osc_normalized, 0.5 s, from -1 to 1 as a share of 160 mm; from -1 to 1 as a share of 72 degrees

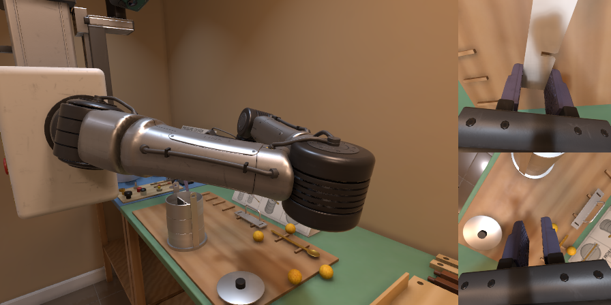R 373 -162 1100, -13 45 -89, 67 69 25, 20. L 396 223 957, 7 -23 -97, -92 36 -15, 31. Base. Camera -31 -741 1331, 55 81 -21, 82 -57 -3

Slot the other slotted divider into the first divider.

[-0.036, 0.788, 0.012, 0.224, -0.242, 0.421, 0.58, 0.072, -0.520, 0.452, -0.201, -0.265, -0.431, 0.49, 0.000, 0.000, 0.000]
